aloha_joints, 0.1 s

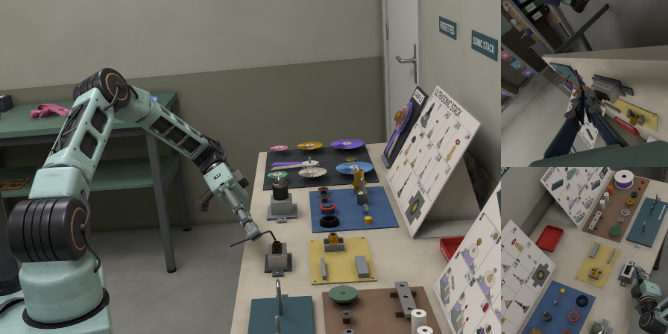R joints -69 58 -28 82 -25 88 78, 429 200 75, 13 -90 -42, 47 43 -77, 3. Torso joints 273. Base. Camera 131 -1048 646, 23 92 -31, 96 -27 -10
[-1.205, 1.020, -0.490, 1.430, -0.431, 1.537, 1.363, 0.02, 0.273, 0.000, 0.000, 0.000]

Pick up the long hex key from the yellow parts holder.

[-1.201, 1.036, -0.486, 1.423, -0.430, 1.540, 1.360, 0.00, 0.273, 0.000, 0.000, 0.000]
